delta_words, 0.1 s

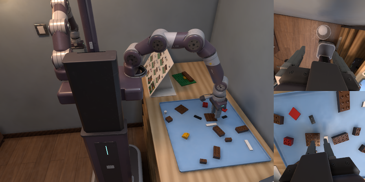R 431 819 809, 9 100 2, 19 0 -98, 30. L -461 690 1330, 0 100 0, 100 0 4, 94. Base. Camera 886, -2 62 79, 100 4 0

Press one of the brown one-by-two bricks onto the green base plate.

R right 12 down 1 near 55 cw 1 L right 0 B500500500
